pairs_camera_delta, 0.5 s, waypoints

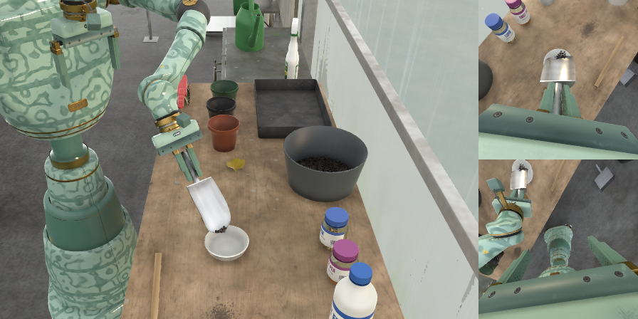R -313 -186 991, -1 81 58, -69 42 -59, 110. L -112 35 1137, 39 91 17, -88 42 -22, 16. Camera 872, 1 -81 -58

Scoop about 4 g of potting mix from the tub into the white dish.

R: position x=+0 y=+0 z=+0 | L: position x=+11 y=+4 z=-25 rotation rx=+6.1 ry=-15.0 rz=+7.1 grip=-7
